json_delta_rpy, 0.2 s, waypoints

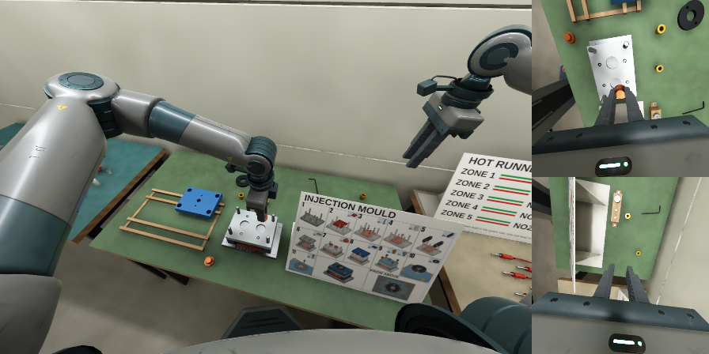R 471 -463 1199, 1 0 -100, 94 -33 0, 28. L 438 -28 1019, 1 -1 -100, 94 -33 1, 21. Base. Camera 134 -11 1543, 67 -6 -74, -10 -100 0

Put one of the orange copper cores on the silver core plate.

{"right": {"position": {"x": 0.3, "y": 0.0, "z": -0.9}, "rotation": {"roll": -0.1, "pitch": 0.2, "yaw": 0.0}}, "left": {"position": {"x": -10.2, "y": 9.5, "z": -39.0}, "rotation": {"roll": 0.1, "pitch": 0.2, "yaw": -0.1}, "grip": 0.00}, "base": {"forward": 0.1, "left": -0.6, "turn_left": 0.0}}
